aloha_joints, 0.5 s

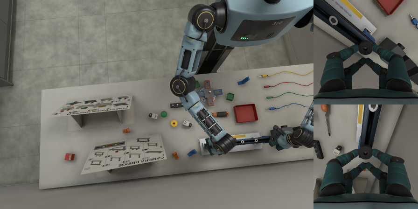R joints 47 20 -51 68 46 -90 22, 545 -160 210, 0 0 -100, 98 19 0, 24, tips 18 -20 130, 19 20 131, -19 5 130, -19 -5 130. L joints 55 27 -66 67 59 -83 -14, 550 181 210, 0 0 -100, -64 77 0, 24, tips 19 19 130, 19 -21 131, -19 -6 130, -19 5 130. Torso joints 931. Base. Camera 565 -458 1315, -23 3 -97, 9 100 1
[0.961, 0.468, -1.160, 1.171, 1.034, -1.450, -0.251, 0.21, 0.019, 0.019, 0.130, 0.019, -0.021, 0.131, -0.019, -0.006, 0.130, -0.019, 0.005, 0.130, 0.816, 0.352, -0.896, 1.181, 0.796, -1.573, 0.389, 0.21, 0.018, -0.020, 0.130, 0.019, 0.020, 0.131, -0.019, 0.005, 0.130, -0.019, -0.005, 0.130, 0.931, 0.000, 0.000, 0.000]

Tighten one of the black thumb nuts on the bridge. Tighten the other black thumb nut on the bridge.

[1.056, 0.431, -1.318, 1.130, 1.140, -1.394, -1.467, 0.08, 0.019, 0.005, 0.125, 0.019, 0.002, 0.122, -0.019, 0.013, 0.119, -0.019, -0.014, 0.119, 0.647, 0.262, -0.663, 1.297, 0.566, -1.695, 1.686, 0.08, 0.018, -0.007, 0.125, 0.019, -0.002, 0.121, -0.019, -0.016, 0.118, -0.019, 0.016, 0.118, 0.931, 0.000, 0.000, 0.000]
